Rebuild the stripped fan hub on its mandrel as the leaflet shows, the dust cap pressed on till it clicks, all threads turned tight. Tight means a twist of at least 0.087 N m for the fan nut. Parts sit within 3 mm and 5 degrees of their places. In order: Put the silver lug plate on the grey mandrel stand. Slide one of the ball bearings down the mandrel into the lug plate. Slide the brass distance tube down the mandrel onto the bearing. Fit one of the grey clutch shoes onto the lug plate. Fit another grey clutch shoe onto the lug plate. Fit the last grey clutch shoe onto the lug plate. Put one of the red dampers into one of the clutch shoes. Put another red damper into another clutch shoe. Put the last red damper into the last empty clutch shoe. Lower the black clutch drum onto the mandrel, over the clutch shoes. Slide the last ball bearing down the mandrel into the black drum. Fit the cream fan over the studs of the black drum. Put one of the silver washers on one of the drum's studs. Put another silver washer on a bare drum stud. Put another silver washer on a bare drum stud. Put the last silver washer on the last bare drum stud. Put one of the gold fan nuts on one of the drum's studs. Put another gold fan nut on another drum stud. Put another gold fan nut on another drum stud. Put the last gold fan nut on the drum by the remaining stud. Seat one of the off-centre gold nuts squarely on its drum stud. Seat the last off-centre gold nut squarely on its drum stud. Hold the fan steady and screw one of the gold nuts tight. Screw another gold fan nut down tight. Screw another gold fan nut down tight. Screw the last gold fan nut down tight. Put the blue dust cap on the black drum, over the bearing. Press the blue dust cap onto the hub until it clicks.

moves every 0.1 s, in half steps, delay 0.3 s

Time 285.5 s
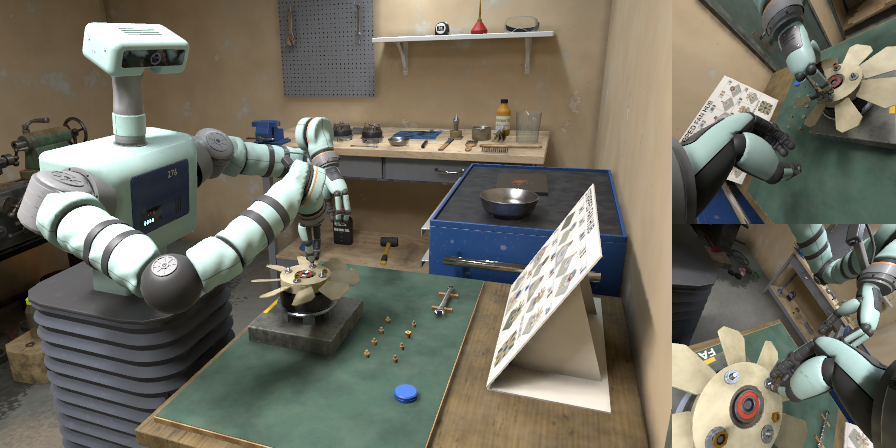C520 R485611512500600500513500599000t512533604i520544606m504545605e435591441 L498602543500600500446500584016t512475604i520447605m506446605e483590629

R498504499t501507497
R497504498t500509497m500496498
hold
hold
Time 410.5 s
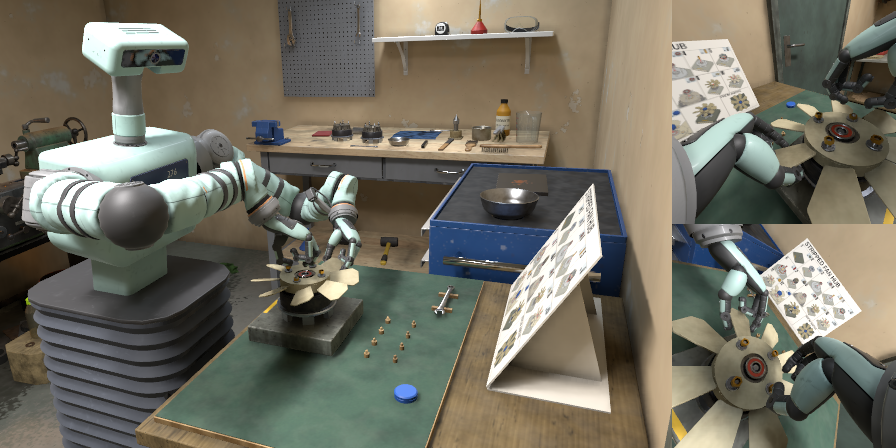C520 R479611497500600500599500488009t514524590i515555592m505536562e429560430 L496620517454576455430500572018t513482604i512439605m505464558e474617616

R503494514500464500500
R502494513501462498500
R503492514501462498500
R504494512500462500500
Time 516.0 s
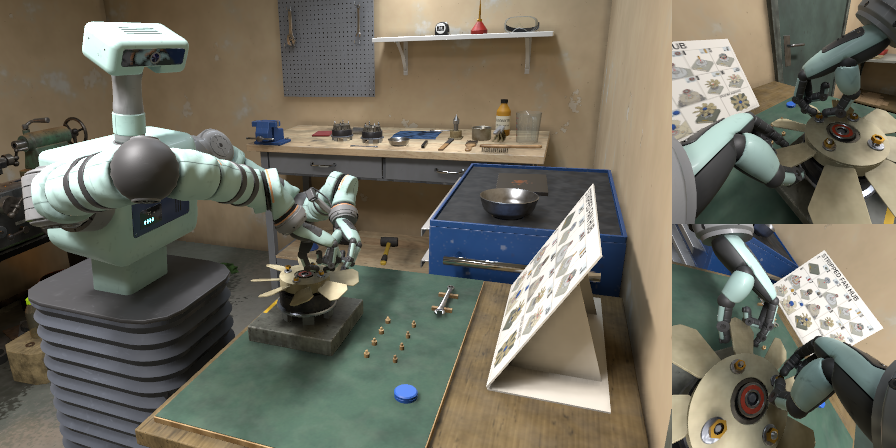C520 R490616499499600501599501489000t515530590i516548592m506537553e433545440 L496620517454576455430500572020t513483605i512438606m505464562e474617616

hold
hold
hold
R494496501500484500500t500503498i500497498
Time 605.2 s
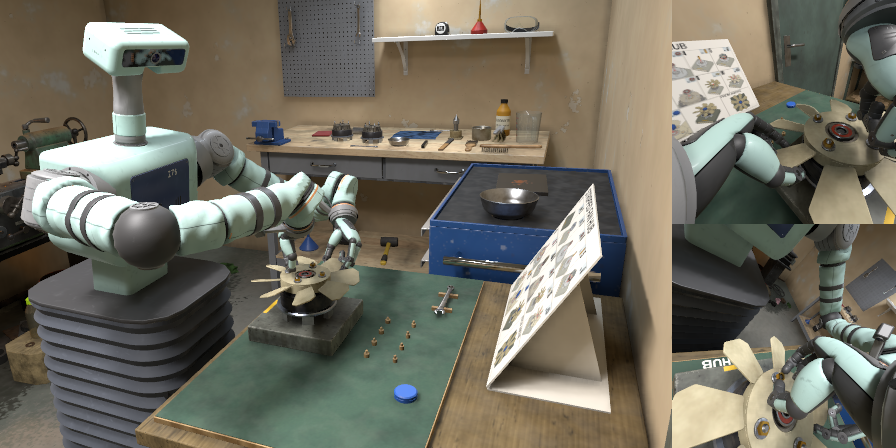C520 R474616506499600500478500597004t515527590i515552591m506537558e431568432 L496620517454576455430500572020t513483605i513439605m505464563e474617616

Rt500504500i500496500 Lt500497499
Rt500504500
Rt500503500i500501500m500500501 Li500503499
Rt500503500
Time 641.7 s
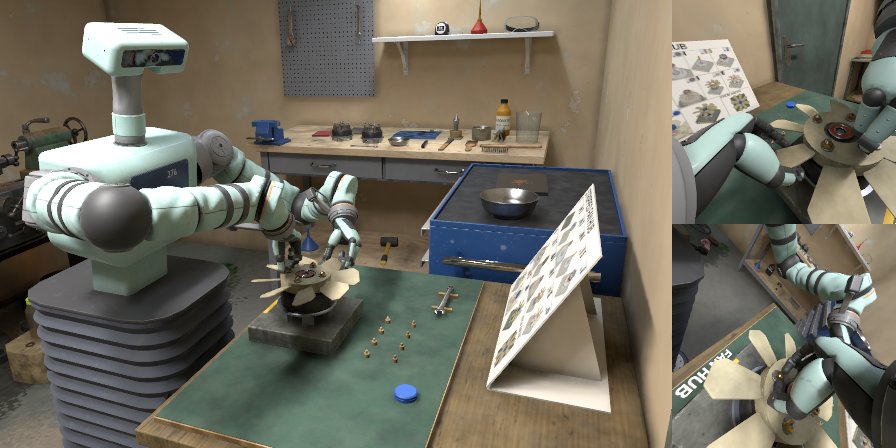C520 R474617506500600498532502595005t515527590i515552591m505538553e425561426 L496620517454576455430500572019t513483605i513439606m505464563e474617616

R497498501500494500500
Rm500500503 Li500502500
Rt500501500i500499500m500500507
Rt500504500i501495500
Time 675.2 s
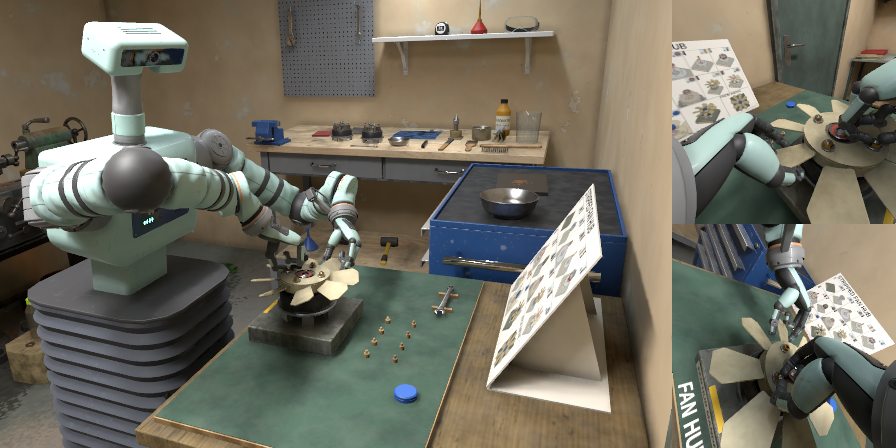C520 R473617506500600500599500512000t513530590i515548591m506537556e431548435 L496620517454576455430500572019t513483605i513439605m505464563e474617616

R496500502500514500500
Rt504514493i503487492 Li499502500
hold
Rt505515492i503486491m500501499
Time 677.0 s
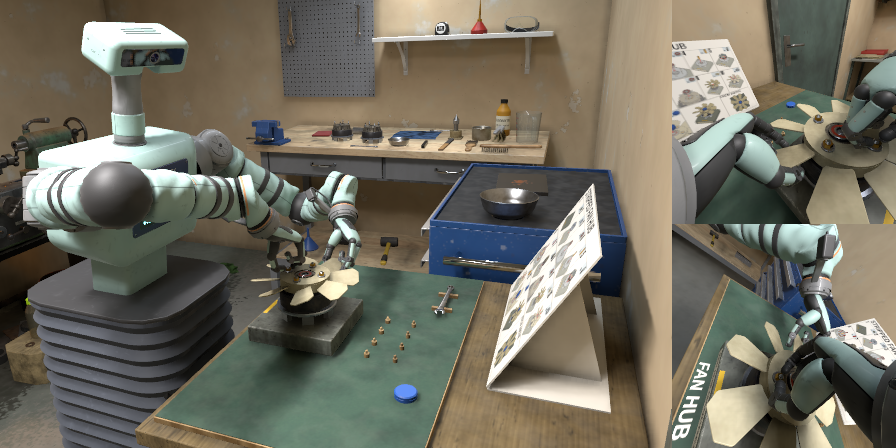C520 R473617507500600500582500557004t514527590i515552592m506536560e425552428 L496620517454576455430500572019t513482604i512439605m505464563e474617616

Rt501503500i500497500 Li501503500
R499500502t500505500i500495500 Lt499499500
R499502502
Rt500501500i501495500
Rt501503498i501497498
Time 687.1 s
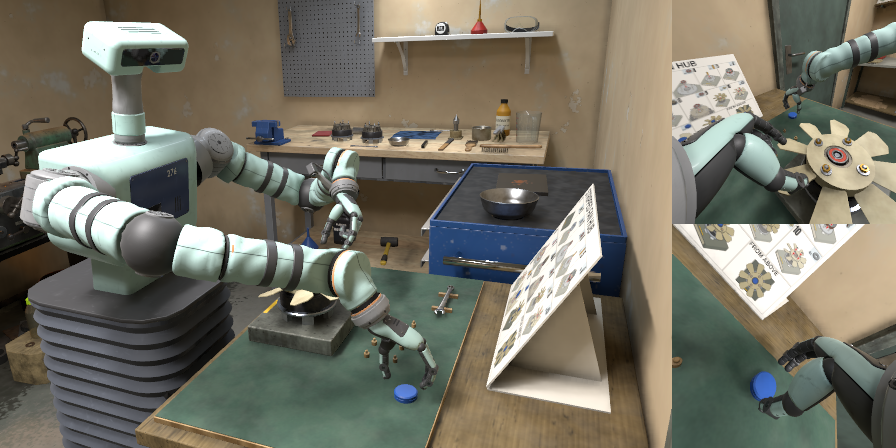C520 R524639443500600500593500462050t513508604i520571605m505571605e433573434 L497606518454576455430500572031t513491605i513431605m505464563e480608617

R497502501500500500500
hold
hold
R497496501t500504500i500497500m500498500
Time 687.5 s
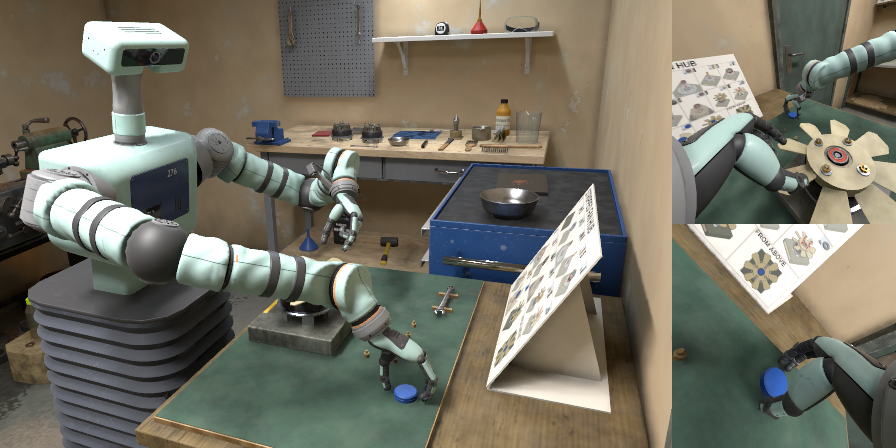C520 R525644443500600500592500461050t513508604i520571605m505571605e434576435 L497606518454576455430500572031t513491605i513431605m505464563e480608617

Rt500506500i500495500m500495500
Ri500495500
Rt500505500i500495500m500495500
Rt500504500i500495500m500495500
Rt500504500i500495500m500495500
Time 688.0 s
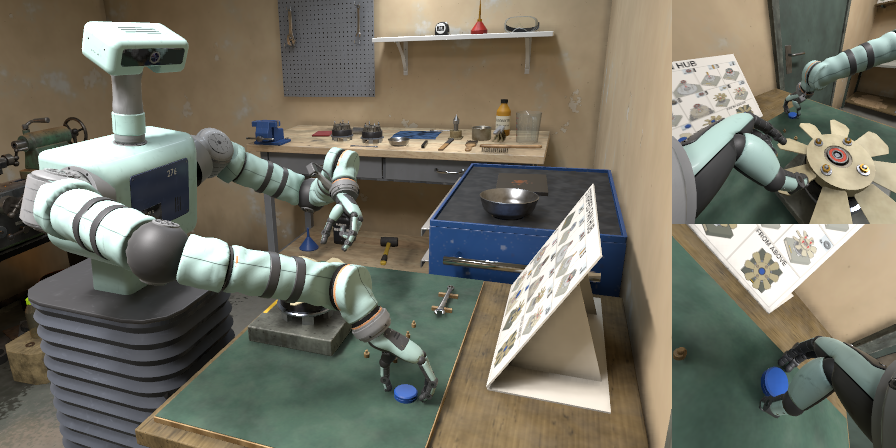C520 R525644443500600500592500462045t513511604i520568605m505569605e434576435 L497607518454576455430500572031t513491605i513431605m505464563e480608617

Rt500504500i500495500m500496500
Rt500501500i500499500m501500500
Rt500505499i500499499m500499499
Rt500509498i499497499m500497499
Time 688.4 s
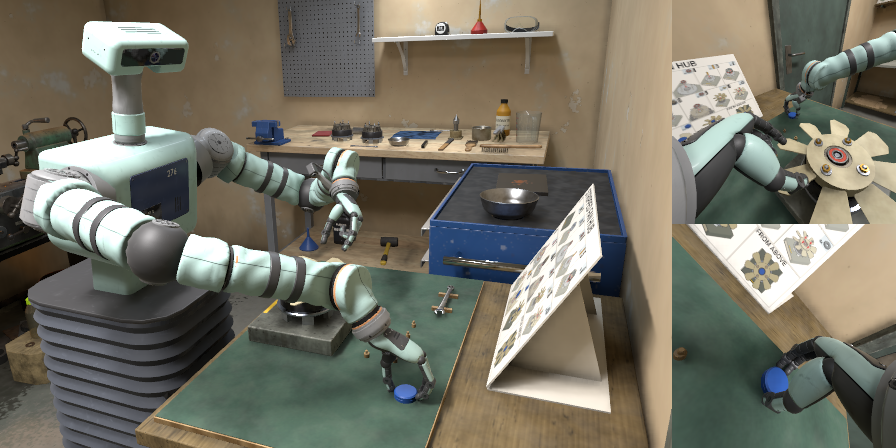C520 R525644443500600500592500462035t513515604i520563605m505563605e434576435 L497606518454576455430500572031t513491605i513431605m505464563e480608617

R497494501t501511498i499495499m500495499
R497484501
R496470502i500494500m500494499
R489448510500496500500
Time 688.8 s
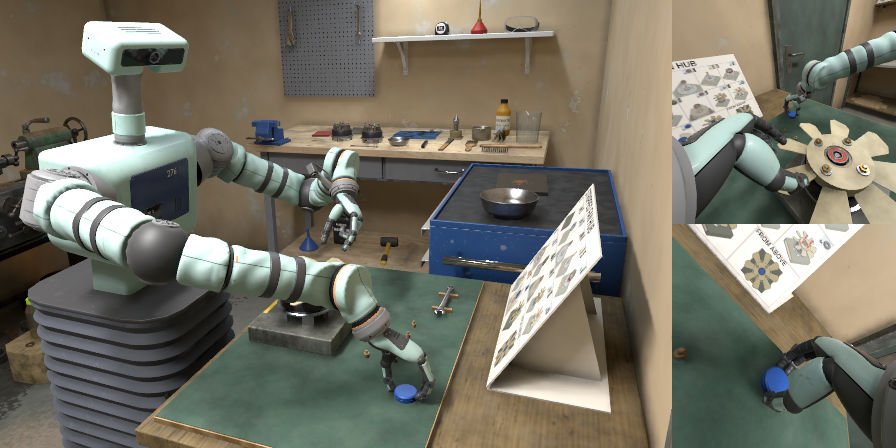C520 R525644443500600500592500462033t513517604i520562605m505563605e434576435 L497606518454576455430500572031t513491605i513431605m505464563e480608617

R482430522500492500500
R467430543500484500500e482452480
R453438561500478500500e480454479
R447446571502474501500e478464479
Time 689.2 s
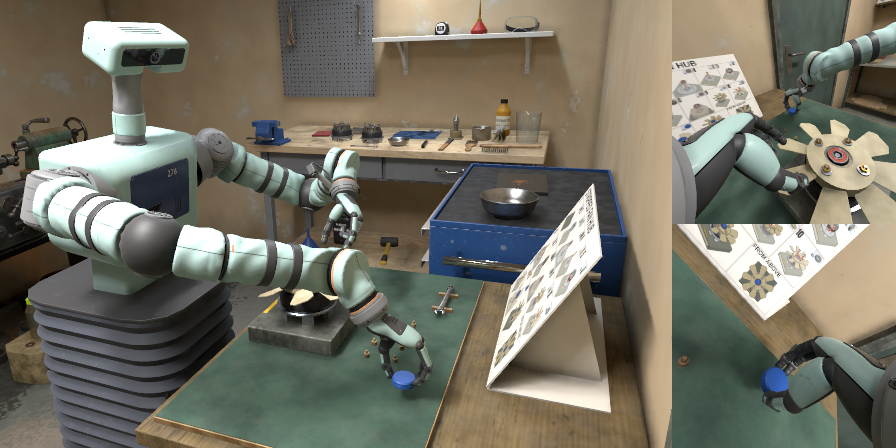C520 R523636444500600500593500463032t513517604i520562606m505562605e432572434 L497607518454576455430500572031t513491605i513431605m505464563e480608617

R445450574502472501500e479466485
R447452575502472501500
R446452577501472503500
R444454576501470503500
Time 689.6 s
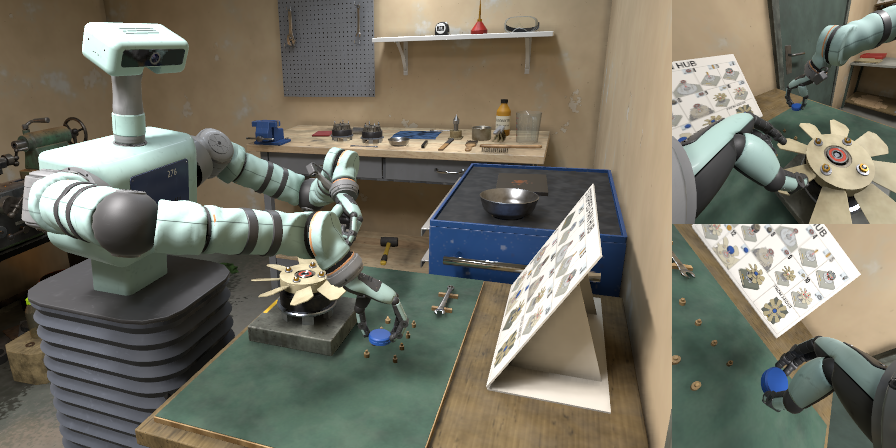C520 R514623458501600500598499480032t513517604i520562606m505562605e427562428 L497607518454576455430500572031t513491605i513431605m505464563e480608617

R445452574502470501500
R445452574502472501500
R444452576501472503500
R444452576499472502500
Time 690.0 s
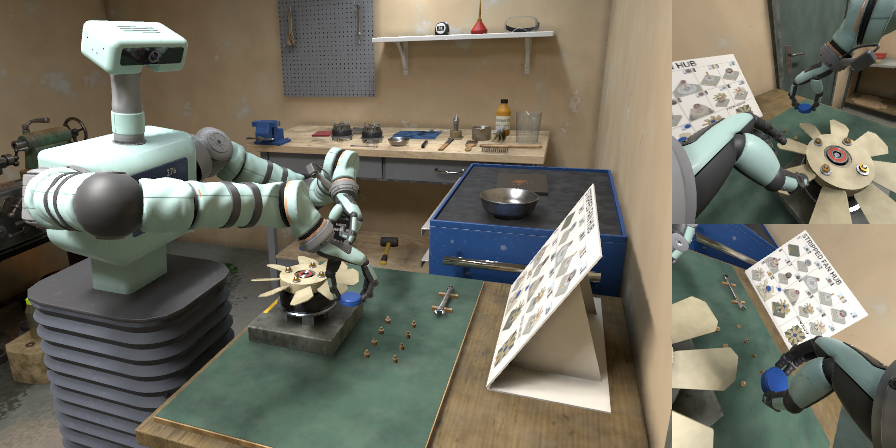C520 R502613474501600500600499501032t513517604i520562606m505562605e423555426 L497607518454576455430500572031t513491605i513431605m505464563e480608617

R446456577500472500500
R447478575502472501500
R448504569502472501500
R466528545502482501500
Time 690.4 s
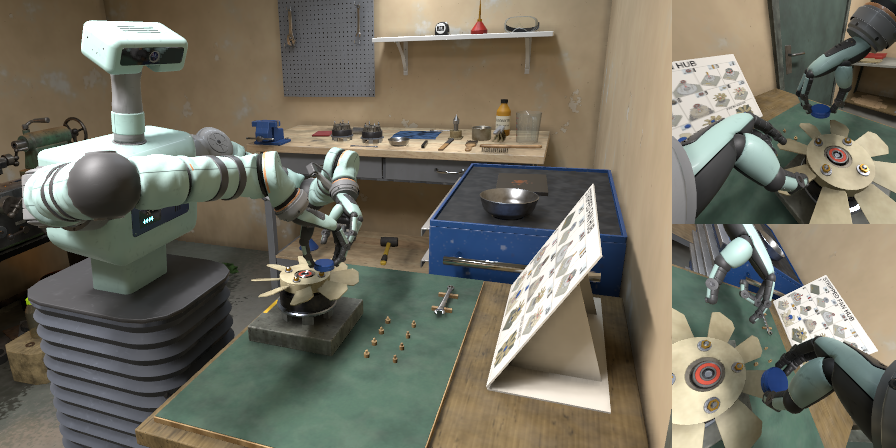C520 R490603491501600499597499522032t513517604i520562606m505562605e422548427 L497606518454576455430500572031t513491605i513431605m505464563e480608617

R483542520502492501500
R494530506
R497510501
R497500501
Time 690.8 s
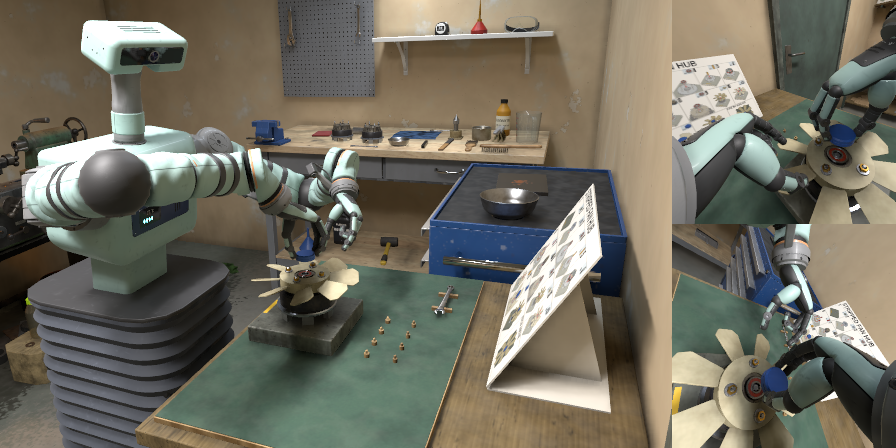C520 R482606503501600500593500537032t513517604i520562606m505562605e425548429 L497606518454576455430500572031t513491605i513431605m505464563e480608617

hold
hold
hold
R498498499502500501500
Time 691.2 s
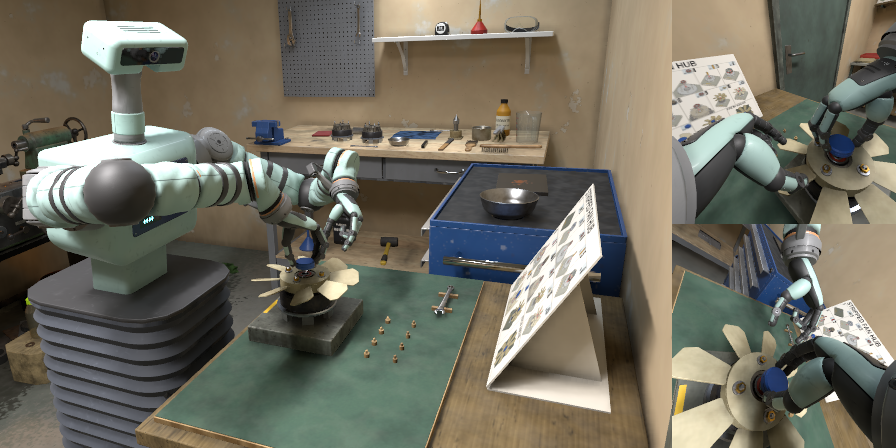C520 R482609503500600500592500538032t513517604i520562606m505562605e426551429 L497606518454576455430500572031t513491605i513431605m505464563e480608617

R498500499502500504500
R498500499505500503500
R497498498505500503500
R497498498503500502500
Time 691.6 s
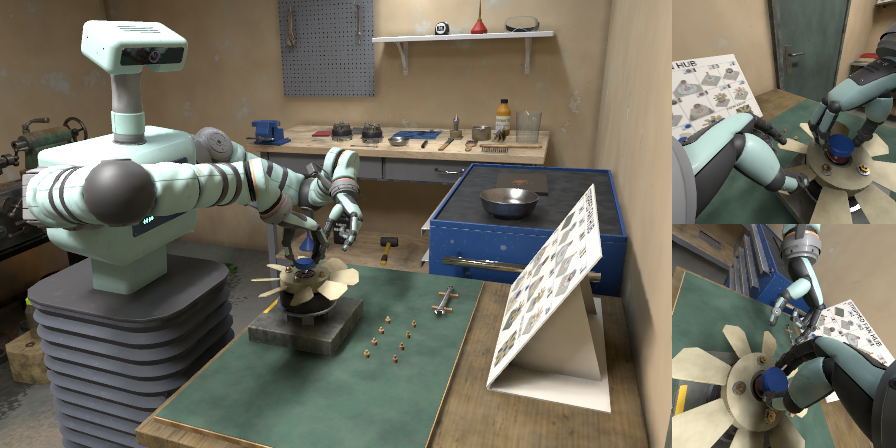C520 R482610503499600501592500538032t513517604i520562606m505562605e426551429 L497607518454576455430500572031t513491605i513431605m505464563e480608617

R498500499503500502500
R498500499503500502500
R498500499503500502500
R498502499
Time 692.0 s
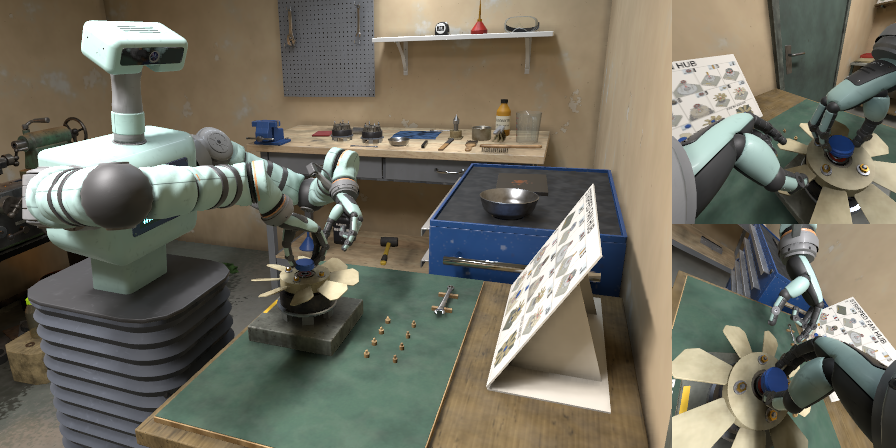C520 R482610503497600504592501538032t513517604i520562606m505562605e425552428 L497606518454576455430500572031t513491605i513431605m505464563e480608617

R498506499
R498508499
R497508501e503502502
R497506501
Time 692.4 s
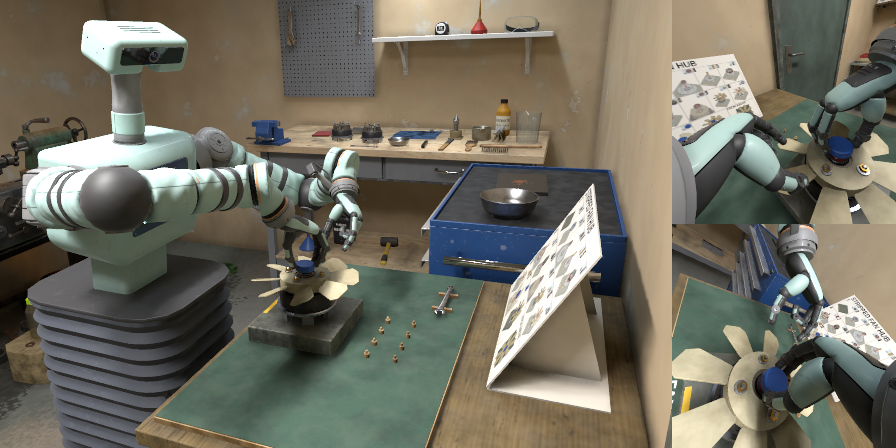C520 R482611503496600506592502538032t513517604i520562606m505562605e425553428 L497606518454576455430500572031t513491605i513431605m505464563e480608617

R497504501
R497504501
hold
hold
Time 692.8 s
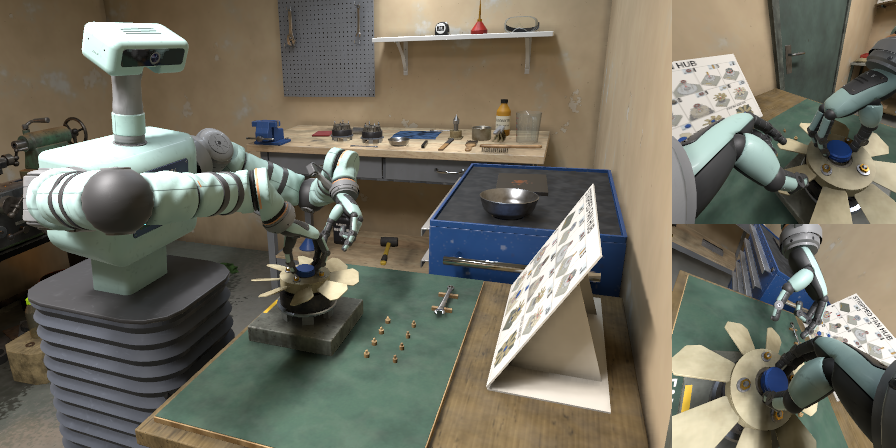C520 R482613503496600506592501538032t513517604i520562606m505562605e425554428 L497606518454576455430500572031t513491605i513431605m505464563e480608617

hold
Rt501508499i499496499m500496499
Rt500503500i500499500m500499500
Rt500499500i500501500m500501500
Rt500499500i500502500m500502500
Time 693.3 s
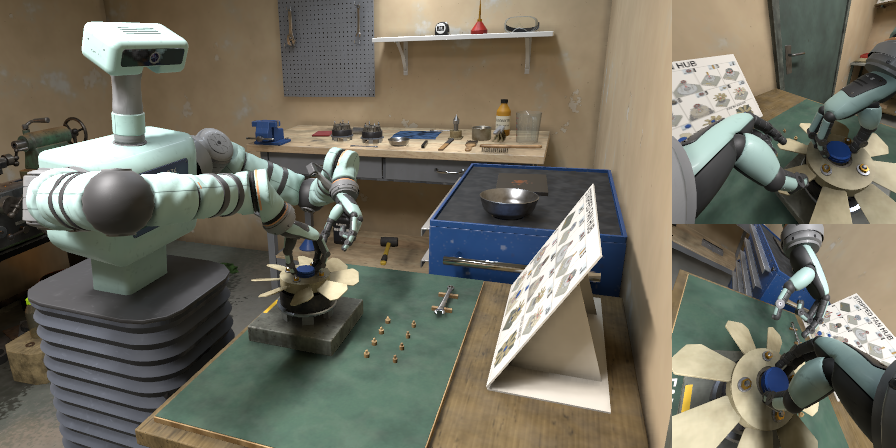C520 R482614503496600506592501538032t513517604i520561606m505562605e425554428 L497606518454576455430500572031t513491605i513431605m505464563e480608617

Rt500498500i500502500m500502500
Rt500498500i500503500m500502500
Rt500494500i500507500m500505500
Rt500495500m500505500
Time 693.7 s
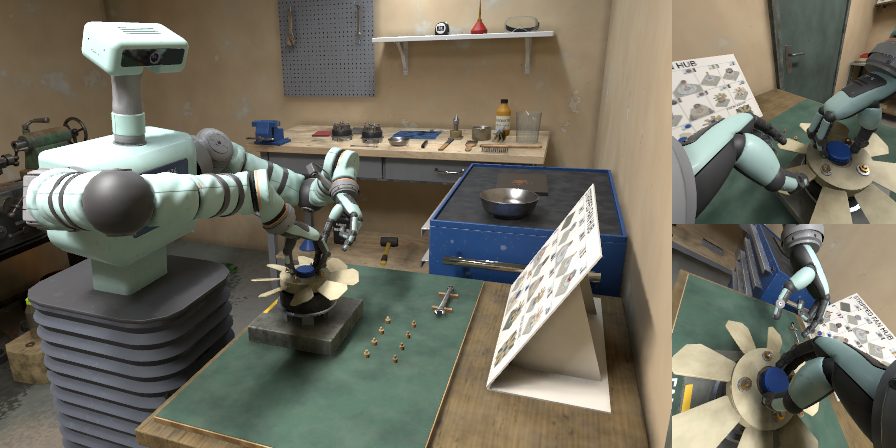C520 R482614503496600506592502538036t513515604i520563606m505563605e425554428 L497606518454576455430500572031t513491605i513431605m505464563e480608617

Rm500504500
Ri500501500
R498496499
R497490501497500498500
R496484502493500496500
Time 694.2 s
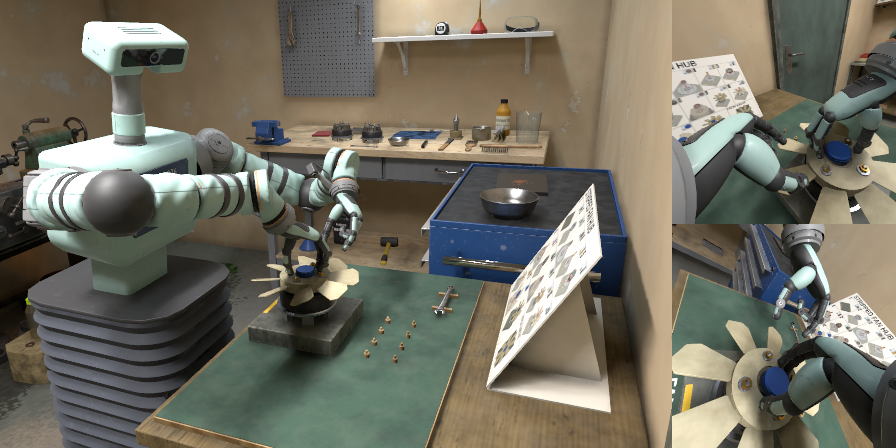C520 R482614503496600506592502538047t513509604i520570606m505569605e425555428 L497606518454576455430500572031t513491605i513431605m505464563e480608617

R495484504493500496500
R495486504493500496500
R496490502495500497500
hold
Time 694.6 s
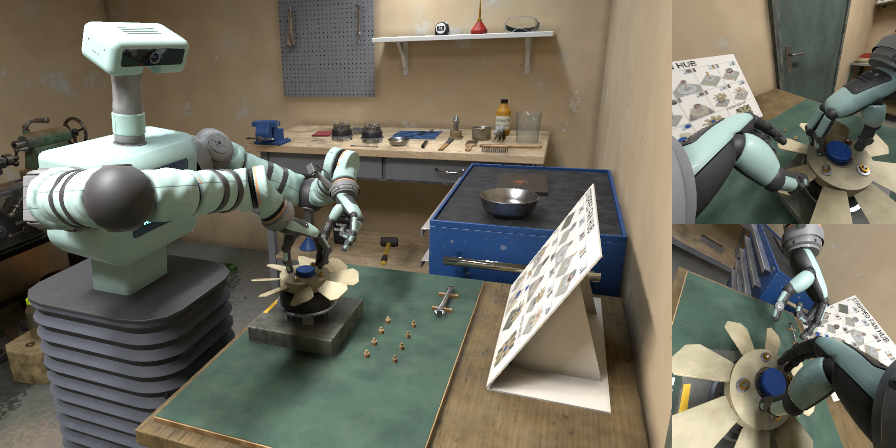C520 R482612503498600503592501538048t513509604i520570606m505569605e426553428 L497606518454576455430500572031t513491605i513431605m505464563e480608617

hold
R497496501t500503500i500498500m500497500
Rt500509500i500492500m500492500
Rt500512500i500489500m500488500
Rt499512500i500488500m500488500
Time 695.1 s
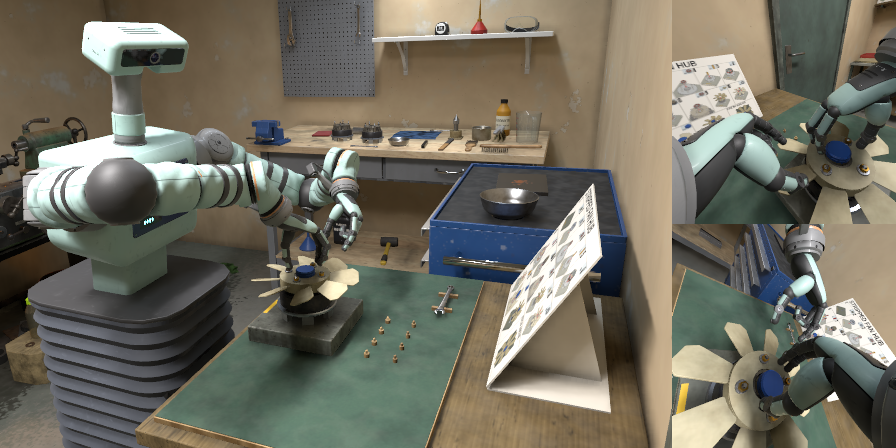C520 R482611503499600500592501538048t513509604i520570606m505569605e426551429 L497607518454576455430500572031t513491605i513431605m505464563e480608617

Rt499510500i499493500m500495500
Rt500503500i499493500m500495500
Rt500504500
Rt500502499i500496499m500497499
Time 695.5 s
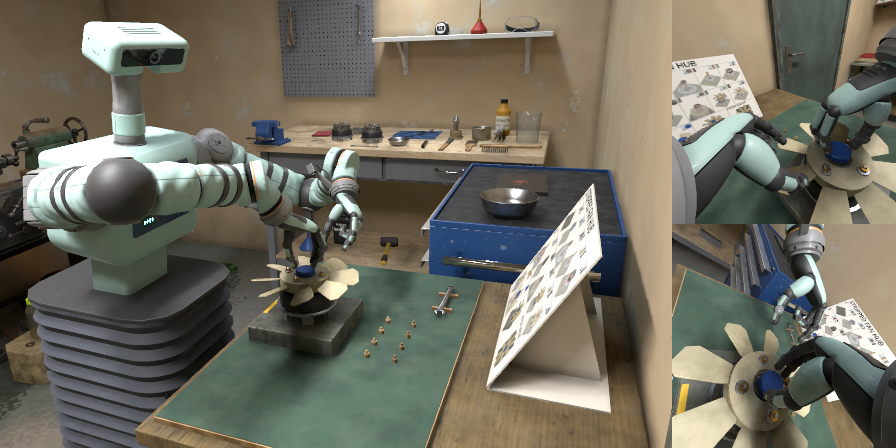C520 R482611503499600500592501538024t513521605i520558606m505557605e426551430 L497606518454576455430500572031t513491605i513431605m505464563e480608617

Rt500501500i500499500m500498500
Rt500501500
hold
R497502498
R496508500
R497508501i500500499
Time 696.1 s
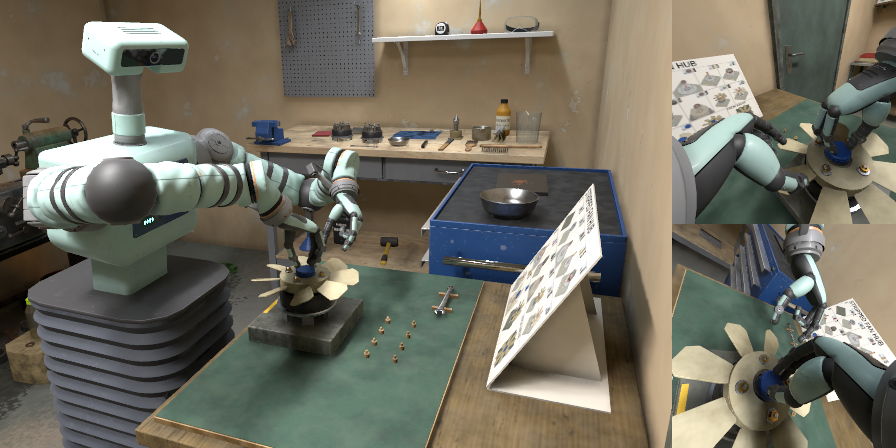C520 R482611503499600500592501538015t513525604i520553606m505553605e426551429 L497606518454576455430500572031t513491605i513431605m505464563e480608617

R497510501
R498512499500498500500
Ri501500500
R498512499500500500500
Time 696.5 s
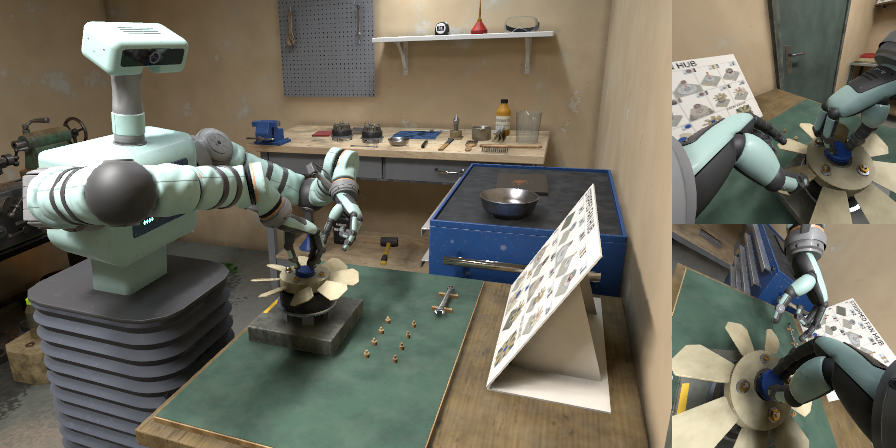C520 R481611503500600500592500538015t512525605i519553606m505553605e426552429 L497606518454576455430500572031t513491605i513431605m505464563e480608617

Rm500501501
Rt501502500
Rm500502501
Ri500500501
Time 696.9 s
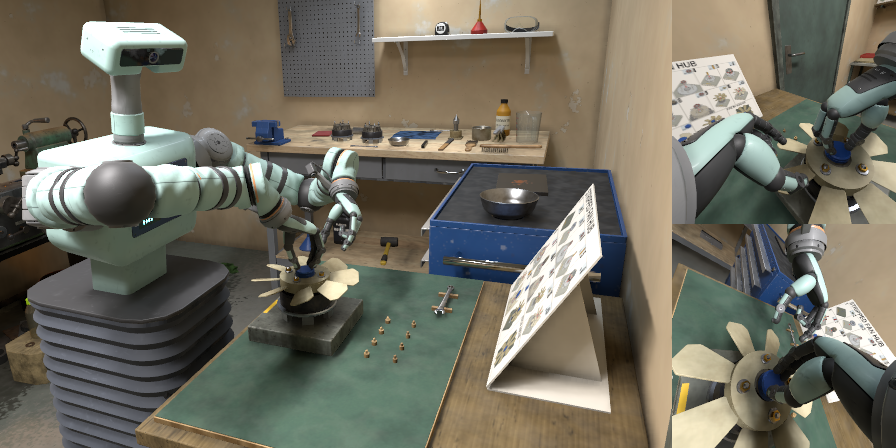C520 R481612503500600500592500539015t512525605i520553605m505552605e426552429 L497606518454576455430500572031t513491605i513431605m505464563e480608617

Rt501503500
R498514499m500502501
R498510499
hold
Rt501504499
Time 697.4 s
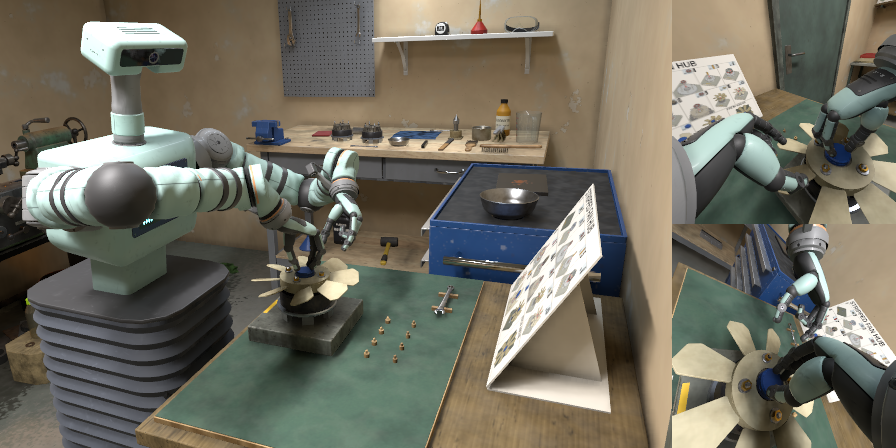C520 R482612503500600500592500539015t513525605i520552605m505553605e426553429 L497606518454576455430500572031t513491605i513431605m505464563e480608617

hold
R498506499t501502499i500503500m500503501 L500496500
R498492499t501499499i500506500m500505501 L500486500
R498468499m500506500 L498472499
R498434499t500497500i500503500m500503500 L496454500e514476492
R494412501m500500499 L494442501e520470491
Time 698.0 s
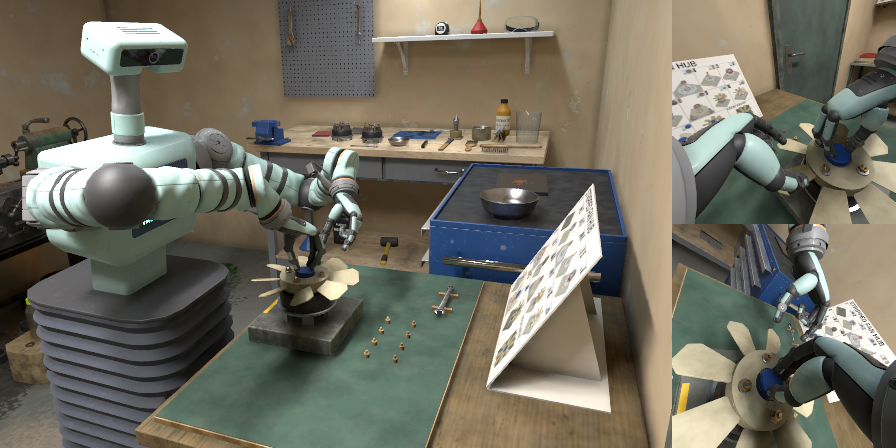C520 R481612503500600501592500539015t513525605i520553605m505554605e426553429 L497606518454576455430500572031t513491605i513431605m505464563e480608617

R494418501i500499500 L494446501e519468493
R496440500t500499500 L497460501e513476494
R498464499m500499500 L500476500
R500486500 L500488500
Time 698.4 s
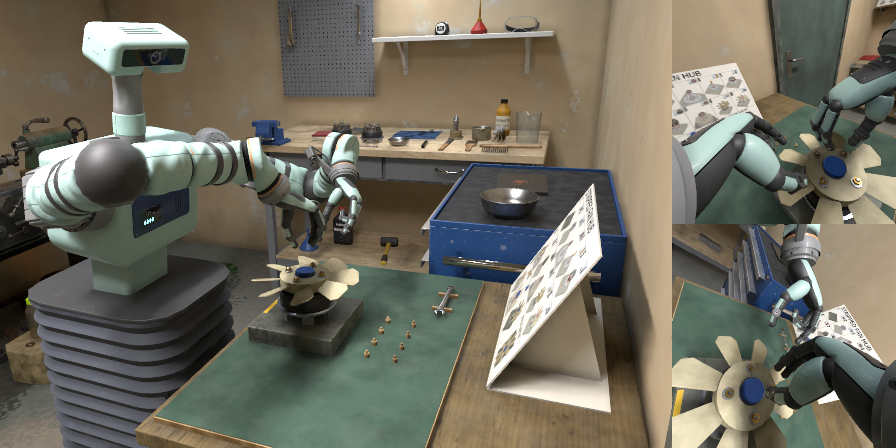C520 R481598503500600500592500539022t513523604i520558605m505558605e424545429 L497596518454577455430500572031t513491605i513431605m505464563e484603616

hold
hold
hold
hold
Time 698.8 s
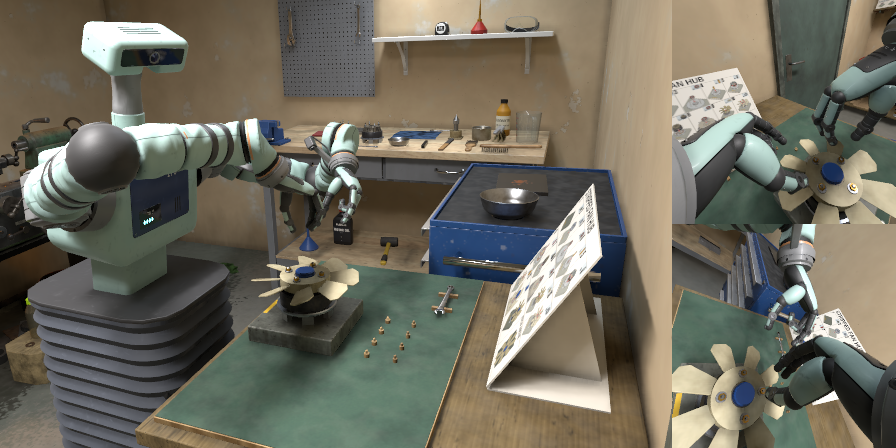C520 R482592503500600500592500539022t513522604i520557605m505557605e422540430 L497592518454576455430500572031t513491605i513431605m505464563e486599616

hold
hold
hold
hold
hold
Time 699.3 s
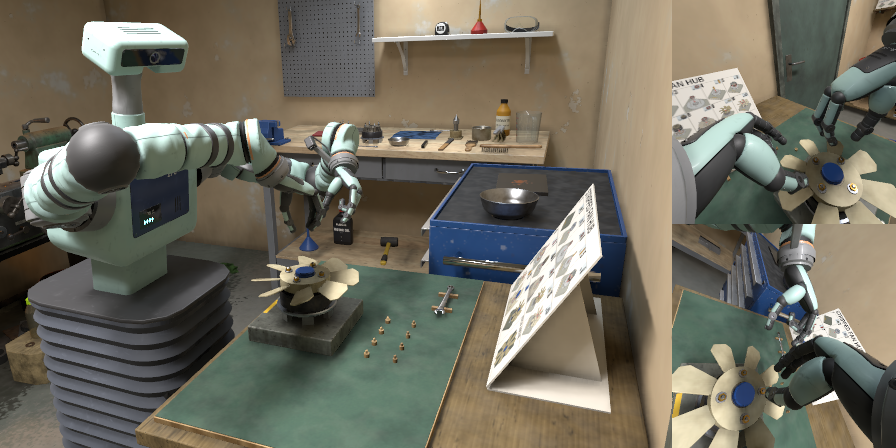C520 R481592503500600500592500539022t513522604i520557605m505557605e422540430 L497592518454576455430500572031t513491605i513431605m505464563e486599616

hold
hold
hold
hold
